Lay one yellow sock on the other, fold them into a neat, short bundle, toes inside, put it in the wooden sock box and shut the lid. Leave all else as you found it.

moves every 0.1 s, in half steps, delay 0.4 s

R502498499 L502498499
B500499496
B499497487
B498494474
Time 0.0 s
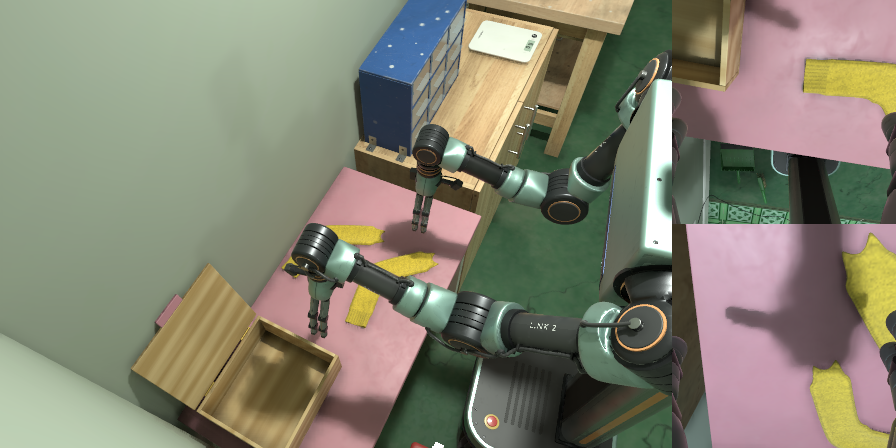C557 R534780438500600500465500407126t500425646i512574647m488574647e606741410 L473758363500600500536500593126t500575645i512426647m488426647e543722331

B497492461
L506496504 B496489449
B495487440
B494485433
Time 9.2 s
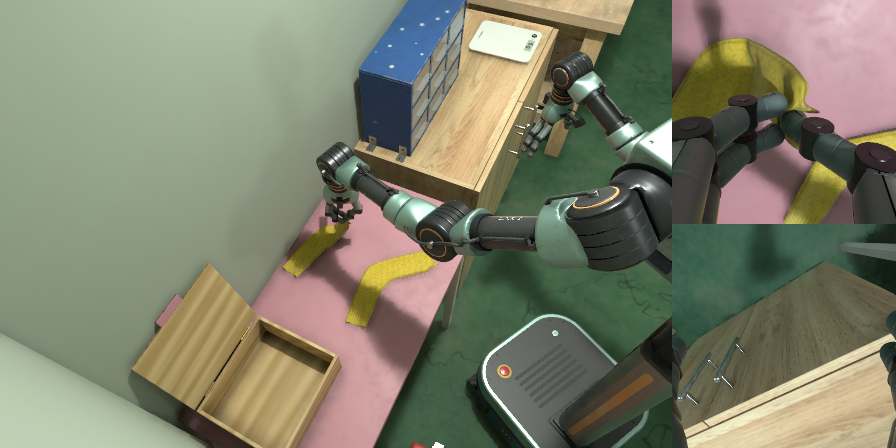C557 R623780487500600500416500446126t500425646i512574647m488574647e664741421 L477783435498600501600502491000t500506643i512494645m488494645e536718378

L430402454499530503500
L455412446497534504500
L473420451496530502500
L489432459497524499500
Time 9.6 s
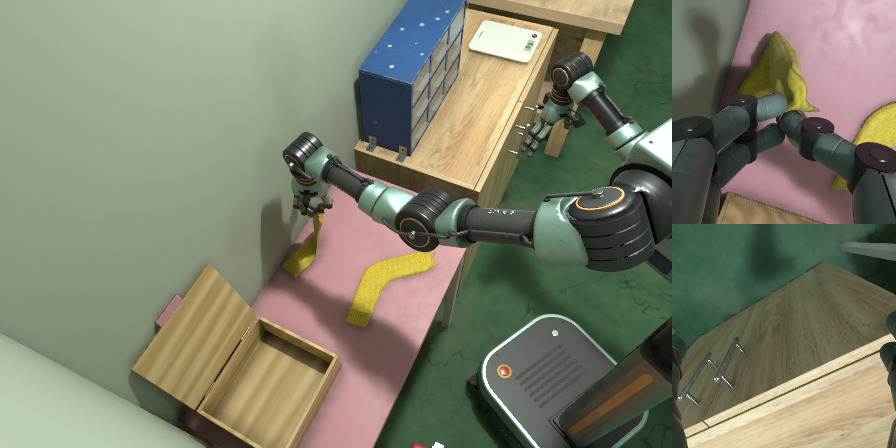C557 R622780487500600500416500446126t500425646i512574647m488574647e664741421 L459765430495600504598506481000t500506643i512494645m488494645e526706378

L503442465499518498500
L514450460500512500500
L527460451
L540472440502498499500
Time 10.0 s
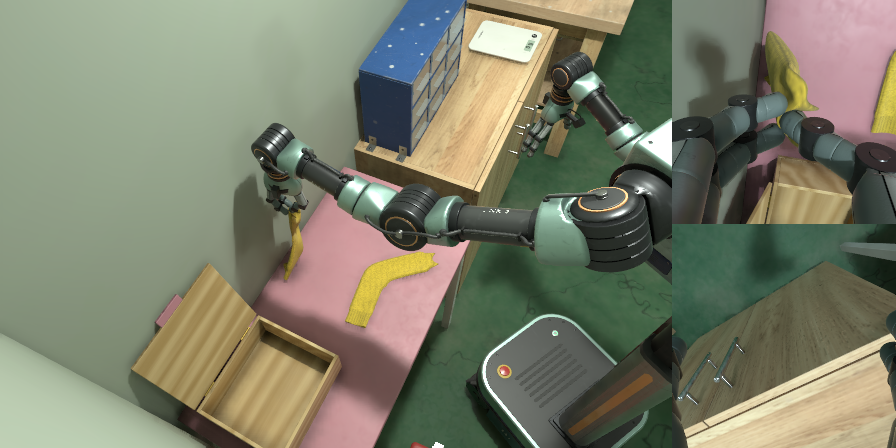C557 R622780487500600500416500446126t500425646i512574647m488574647e664741421 L449747420495600504592506460000t500506643i512494645m488494645e519697374

L553484431501492497500
L562494422499486498500
L568498417497482495500
L570498416495482494500
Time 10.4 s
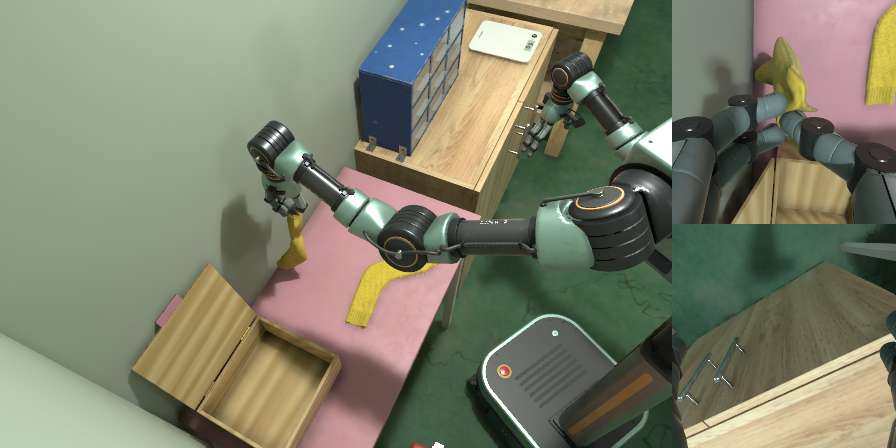C557 R622780487500600500416500446126t500425646i512574647m488574647e664741421 L452738411495600504588507454000t500506643i512494645m488494645e517701365

L567498420492484493500
L561500430495486494500
L549502442497486495500
L539502456497488495500
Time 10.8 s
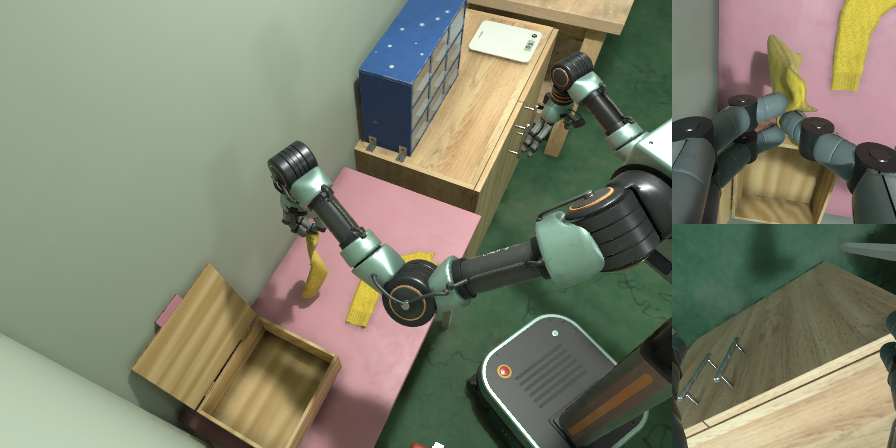C557 R622780486500600500416500446126t500425646i512574647m488574647e664741421 L465737394496600503593505462000t500506643i512494645m488494645e517708342

L526504471497492495500
L517504485496496496500
L510502493
L505498497499498498500
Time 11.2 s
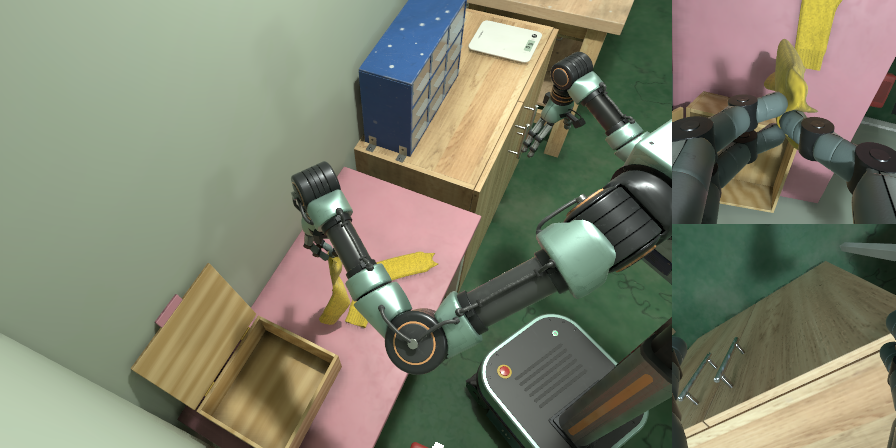C557 R622780487500600500416500446126t500425646i512574647m488574647e664741422 L475737382498600499595501470000t500506643i512494645m488494645e517698317

L503498496
hold
hold
hold
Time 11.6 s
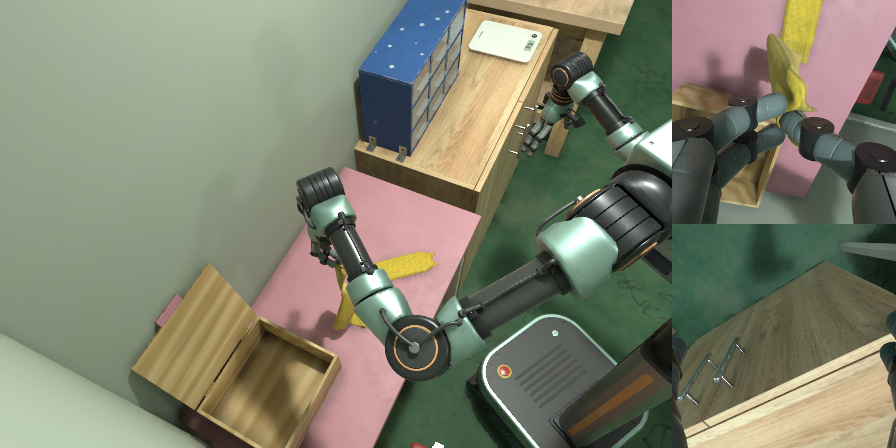C557 R622780487500600500416500446126t500425646i512574647m488574647e664741422 L479739378501600496596498474000t500506643i512494645m488494645e516692311

hold
hold
hold
hold
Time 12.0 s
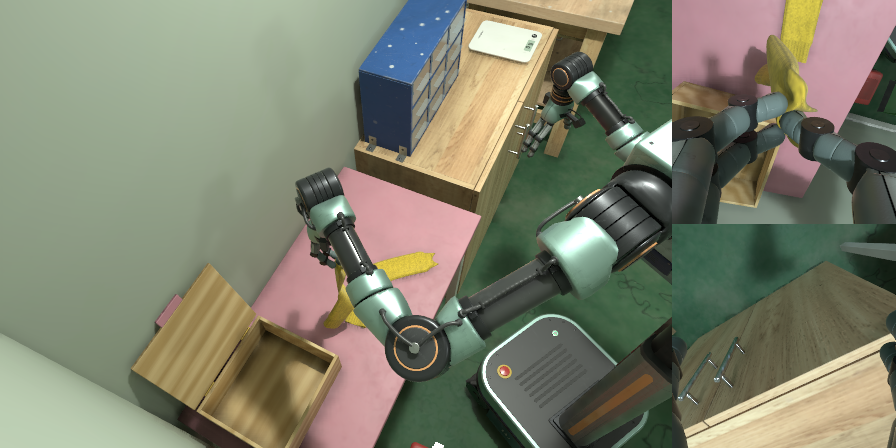C557 R622780487500600500416500446126t500425646i512574647m488574647e664741422 L478739377502600496597498474000t500506643i512494645m488494645e516692311

hold
hold
hold
hold
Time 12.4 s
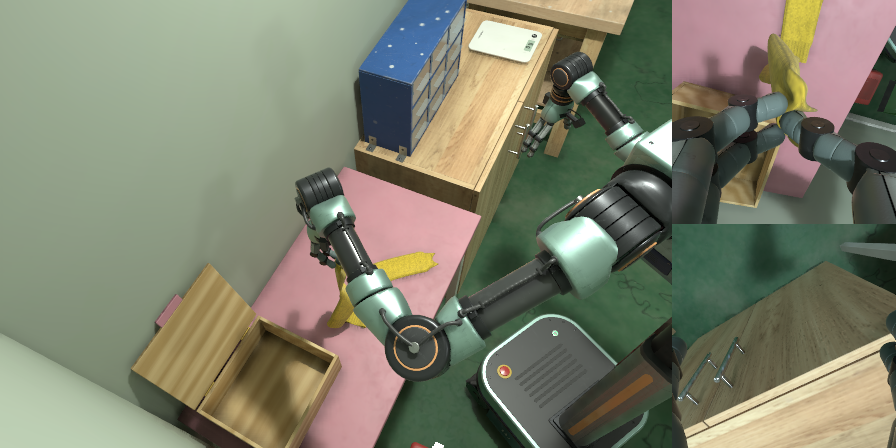C557 R622780487500600500416500446126t500425646i512574647m488574647e664741422 L478739378502600496597497474000t500506643i512494645m488494645e516692311

hold
hold
hold
hold
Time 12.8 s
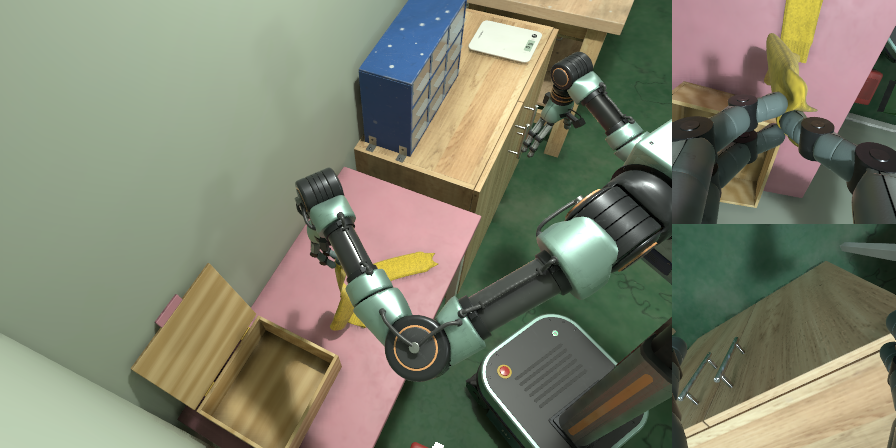C557 R622780487500600500416500446126t500425646i512574647m488574647e664741422 L478739378502600496597497474000t500506643i512494645m488494645e516692311

hold
hold
hold
hold
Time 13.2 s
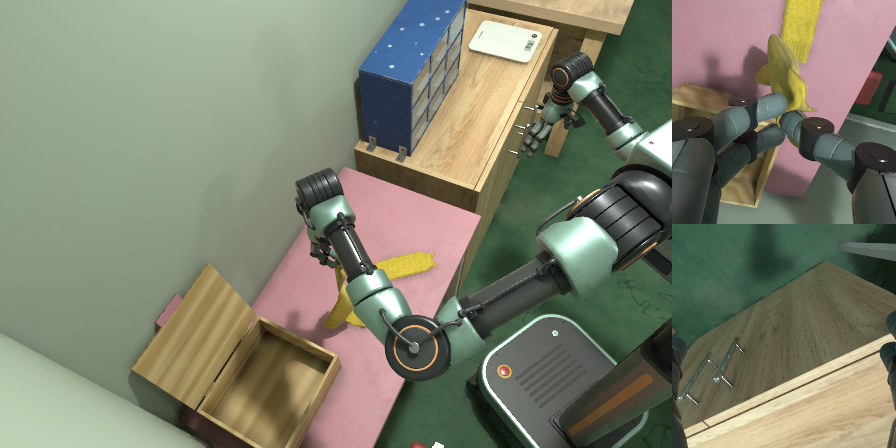C557 R622780487500600500416500446126t500425646i512574647m488574647e664741422 L478739378502600496597497474000t500506643i512494645m488494645e516692311

hold
hold
hold
hold
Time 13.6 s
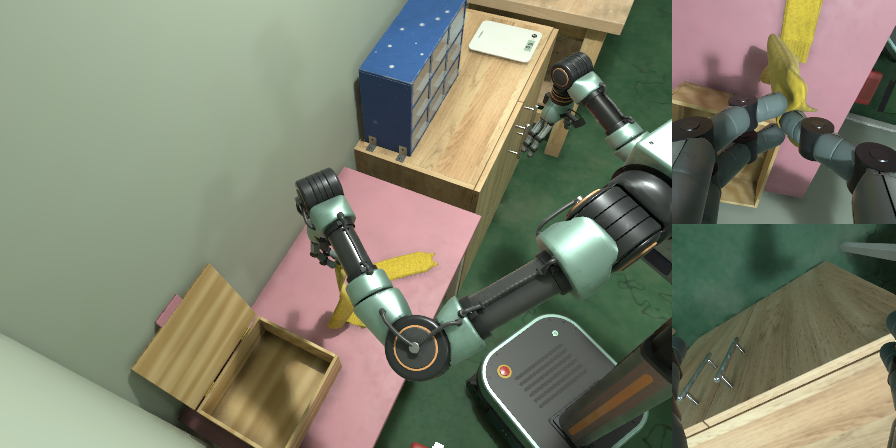C557 R622780487500600500416500446126t500425646i512574647m488574647e664741422 L478739378502600496597497474000t500506643i512494645m488494645e516692311

L501496497500492500500
L498496496500484500500
L498498496500474500500
L496498496501468502500
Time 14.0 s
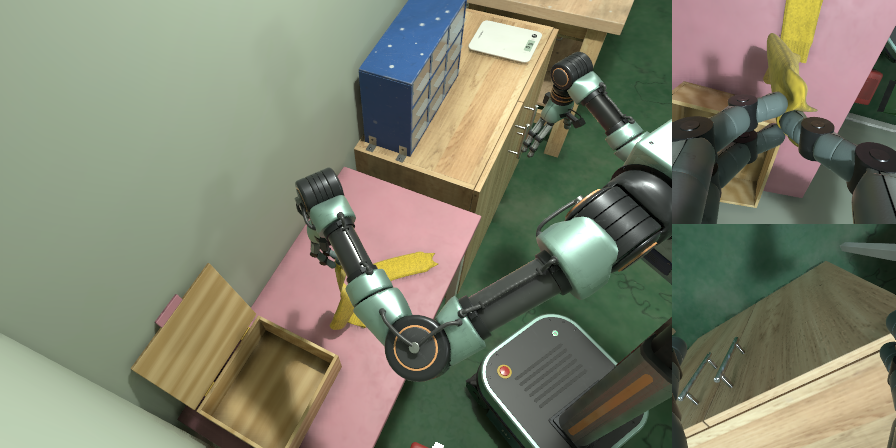C557 R622780487500600500416500446126t500425646i512574647m488574647e664741422 L478739378502600496597497474000t500506643i512494645m488494645e516692311

L493496495501460502500
L492496493499452503500
L489496492499444503500
L487496491499438503500
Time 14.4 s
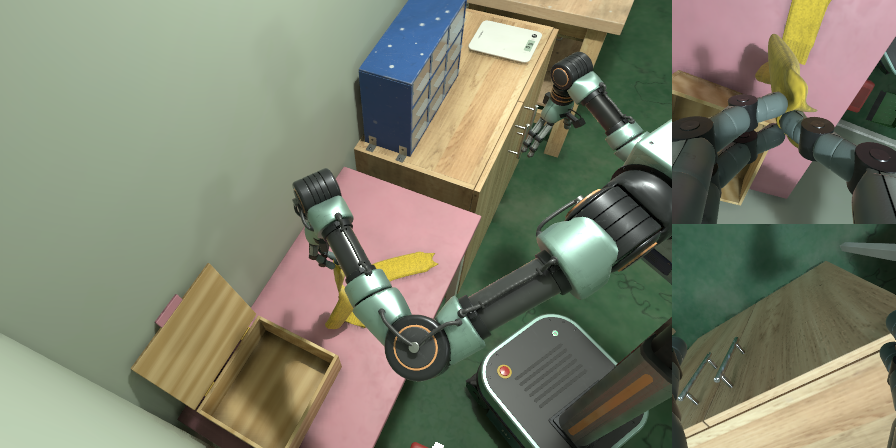C557 R622780487500600500416500446126t500425646i512574647m488574647e664741422 L477739377502600496599497488000t500506643i512494645m488494645e516692311

L487494491499436503500
L488496493499436503500
L487496491499436503500
L487496491499436503500
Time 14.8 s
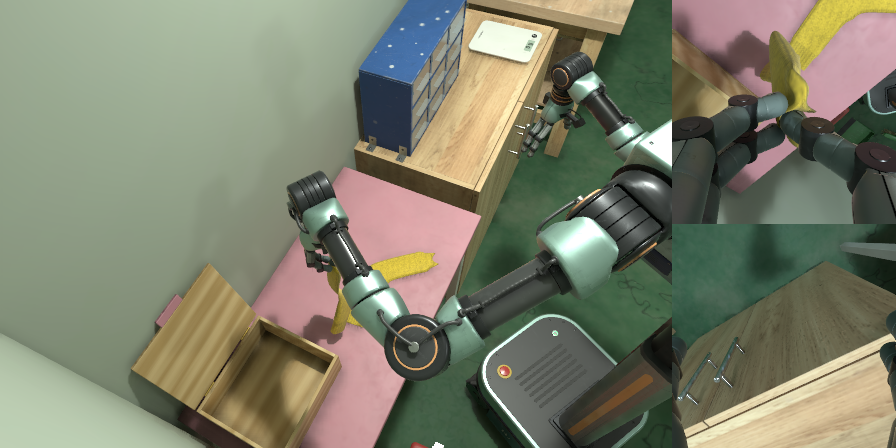C557 R622780487500600500416500446126t500425646i512574647m488574647e664741422 L475739376502600497597499525000t500506643i512494645m488494645e516692311

L488496493499442503500
L492496493499450503500
L495496494501456502500
L495496494501464502500
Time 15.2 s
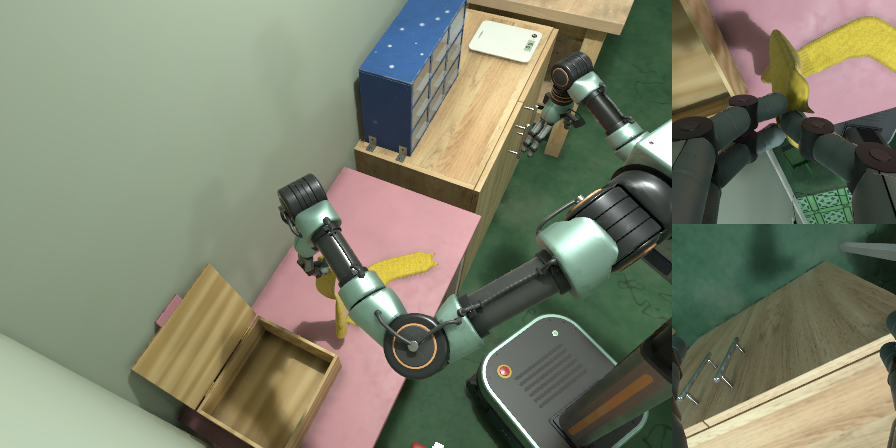C557 R622780487500600500416500446126t500425646i512574647m488574647e664741422 L471738374502600497574500567000t500506643i512494645m488494645e516692312

L496496496499472503500
L498496496499478503500
L501498497501488502500
hold
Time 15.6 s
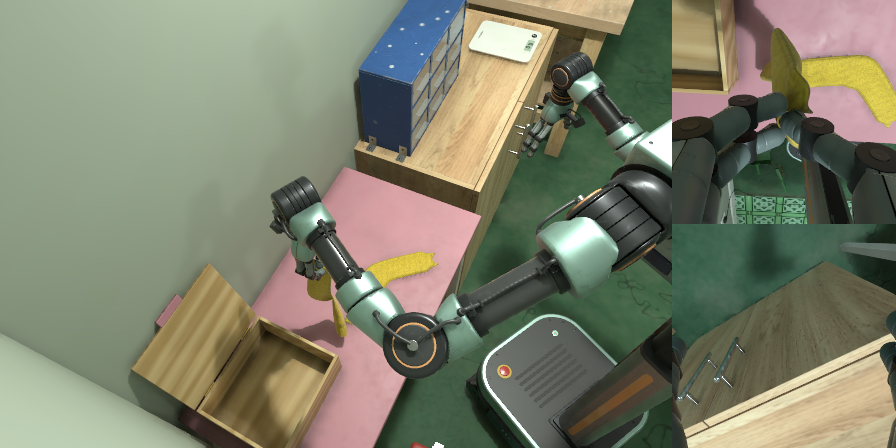C557 R622780487500600500416500446126t500425646i512574647m488574647e664741422 L468738373502600498546501589000t500506643i512494645m488494645e516691312

hold
hold
hold
hold
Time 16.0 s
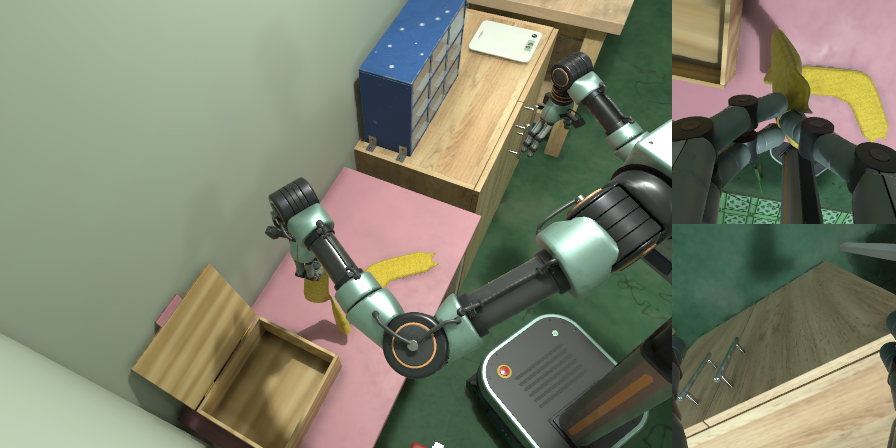C557 R622780487500600500416500446126t500425646i512574647m488574647e664741422 L467738373501600498533502594000t500506643i512494645m488494645e515691312

hold
hold
hold
hold
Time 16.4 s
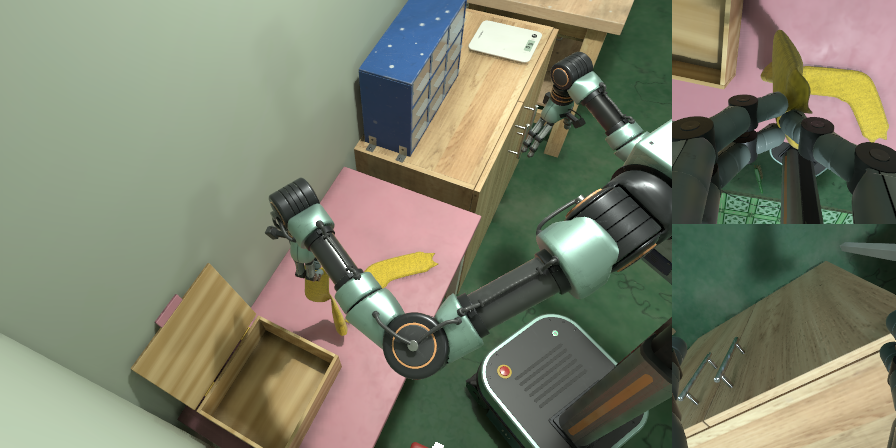C557 R622780487500600500416500446126t500425646i512574647m488574647e664741422 L467738373501600498533502594000t500506643i512494645m488494645e515691312

hold
hold
hold
hold
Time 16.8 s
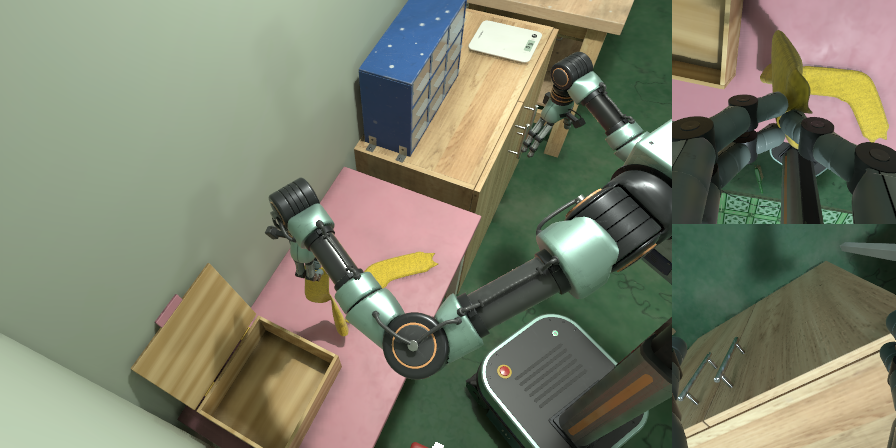C557 R622780487500600500416500446126t500425646i512574647m488574647e664741422 L467738373501600498534502594000t500506643i512494645m488494645e515691312

L506502504
L508508507503500501500
L512516514504500503500
L516524519
L524532526503502501500
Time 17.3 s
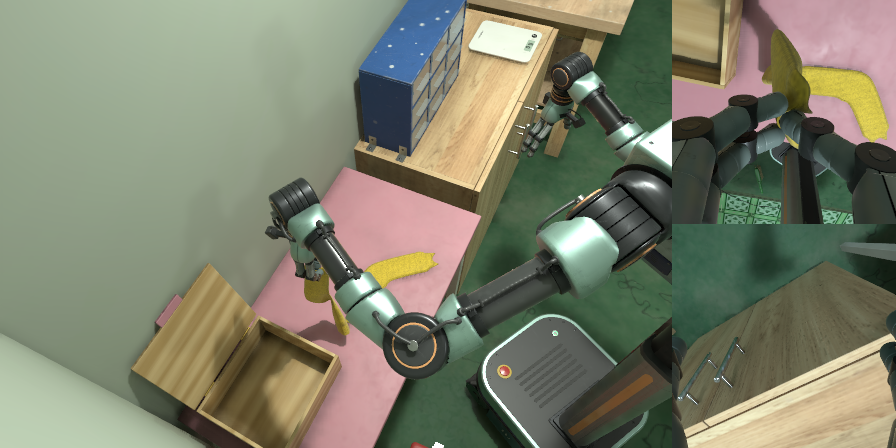C557 R622780487500600500416500446126t500425646i512574647m488574647e664741422 L467738373501600498534502594000t500506643i512494645m488494645e515691312

L528536529501506502500
L536542531500512500500
L546548535500520500500
L558554540500530500500
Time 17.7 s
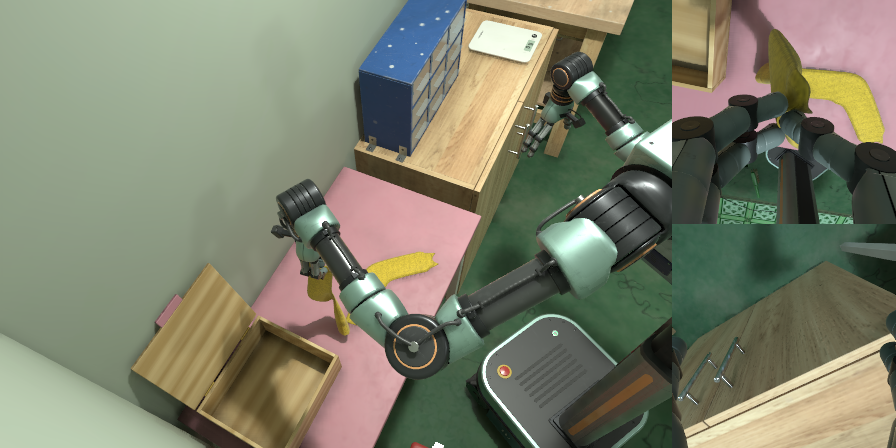C557 R622780487500600500416500446126t500425646i512574647m488574647e664741422 L469742376500600499534500594000t500506643i512494645m488494645e516694313

L567562545500538500500
L570566548500544500500
L570566548501548502500
L572568547501552502500
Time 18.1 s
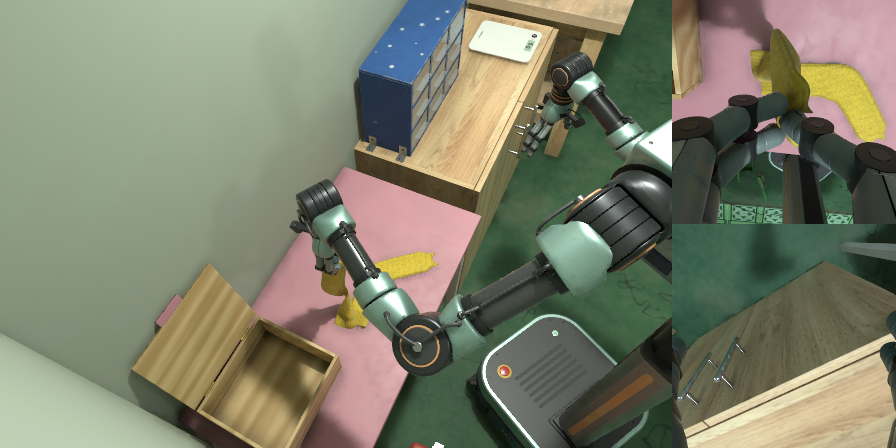C557 R622780487500600500416500446126t500425646i512574647m488574647e664741422 L477753384500600500544500590000t500506643i512494645m488494645e520705318

L572570547500556500500
L576572545500554500500
L577572542500548500500
L573570535500540500500
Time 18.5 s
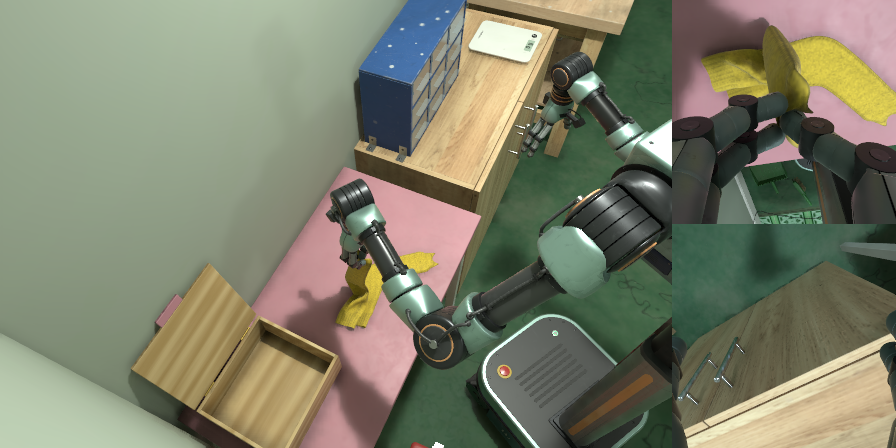C557 R622780487500600500416500446126t500425646i512574647m488574647e664741422 L492767394500600500571500570000t500506643i512494645m488494645e530721326

L571568530500534500500
L563562523501524502500
L552554519501514502500
L543548514500508500500
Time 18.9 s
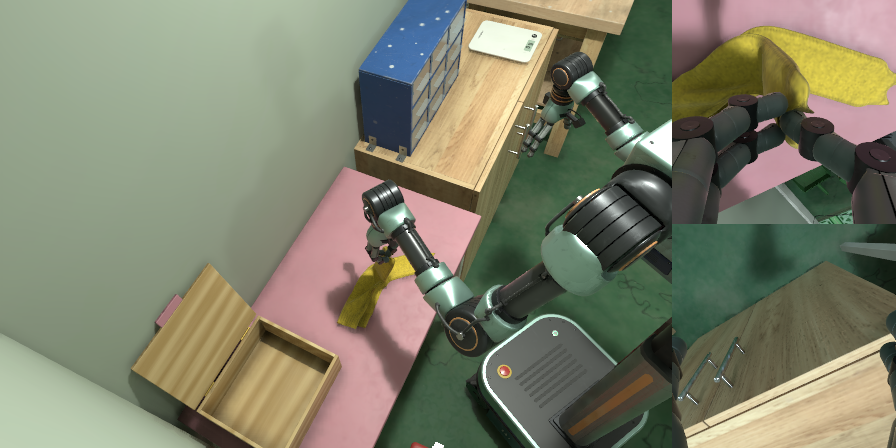C557 R622780487500600500416500446126t500425646i512574647m488574647e664741422 L507783404500600500592500539000t500506643i512494645m488494645e546735335

L537544511500506500500
L532542506
L529536505
L517520503
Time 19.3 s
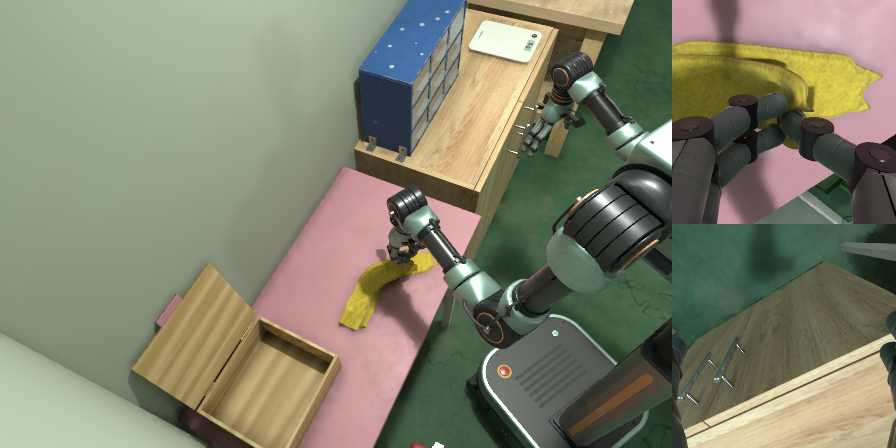C557 R623780487500600500416500446126t500425646i512574647m488574647e664741422 L519795408500600500597500525000t500506643i512494645m488494645e561742341

hold
hold
L502498499
L502494499500502500500
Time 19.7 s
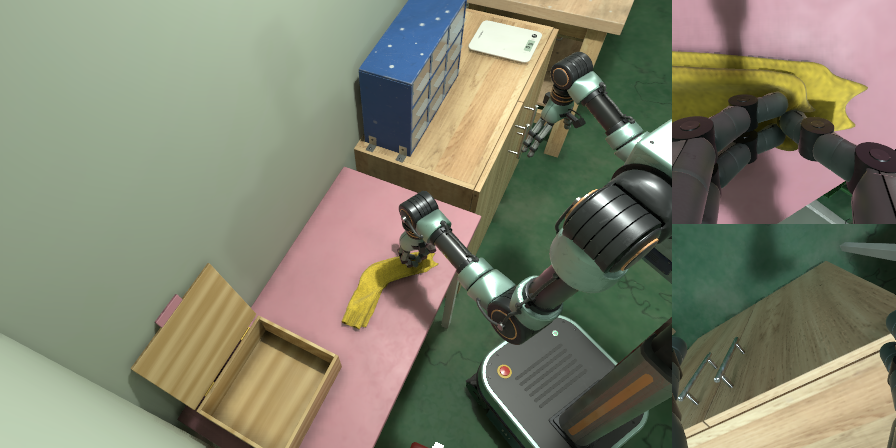C557 R623780487500600500416500446126t500425646i512574647m488574647e664741422 L525804410500600500598500522000t500506643i512494645m488494645e569744344

L506478499t500500499i500499499m500500499
L510460502499500503500t500511501i500489501m500490501
L524458504499500507500t500518502i500483501m500483501
L535468507499500512500t500517503i500484502m500483502
L539486507497500513500t500511501m500489501
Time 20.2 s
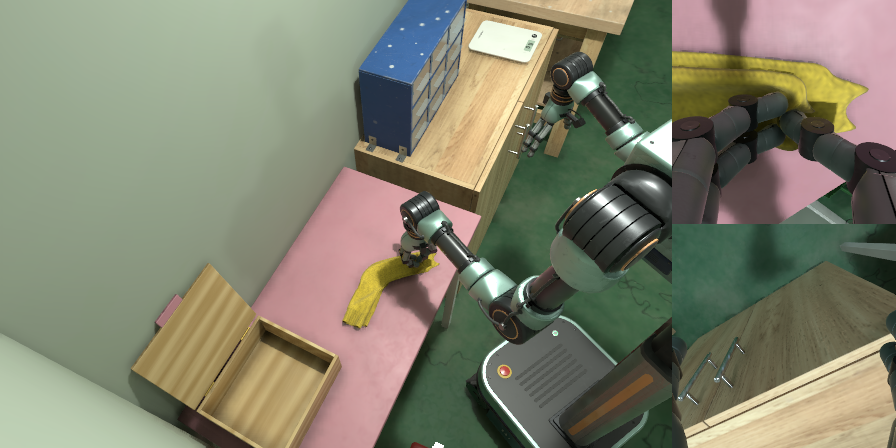C557 R623780487500600500416500446126t500425646i512574647m488574647e664741422 L526805410500600500598500521000t500506643i512494645m488494645e570744344

L538506506496500511500
L529532504497500508500
L519548502499500507500
L509546500
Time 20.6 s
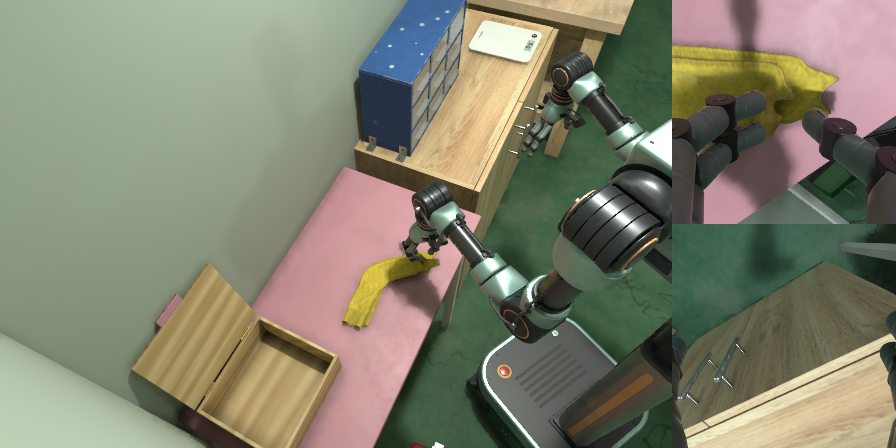C557 R623780487500600500416500446126t500425646i512574647m488574647e664741422 L531797412494600499598506521026t500522645i512479646m488479646e576745345

L504534500
L500518500500500500500
hold
Lt500500501
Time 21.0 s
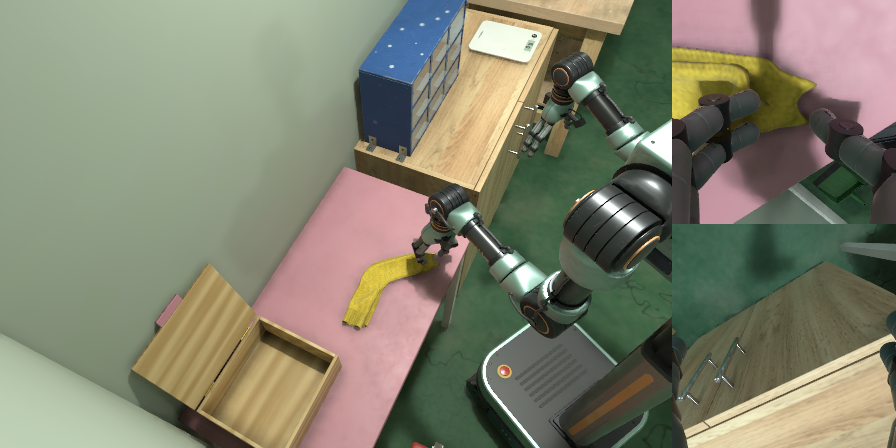C557 R623780487500600500416500446126t500425646i512574647m488574647e664741422 L536803412489599498597512521032t500525645i512476647m488476646e586745347

hold
L499502498t500498501i500505500m500504500
Lt500496500m500505500
L496502497t500496500i500506500
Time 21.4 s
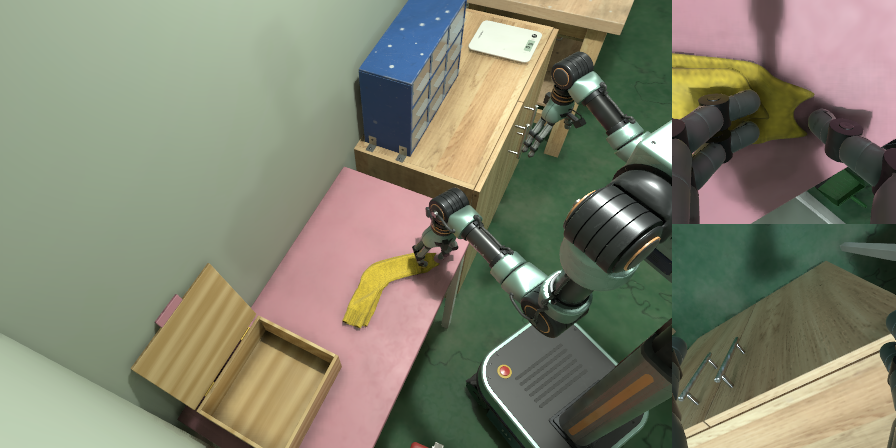C557 R623780487500600500416500446126t500425646i512574647m488574647e664741422 L537808413488599497597512521031t500525645i512476647m488476646e586745347

Lt500495500i500506500m500505500
L496502496t500496500i500506500m500505500
L496502496t500496500i500506499
Lt500496500i500506499m500505500
L496502497t500496500i500505500m500505500
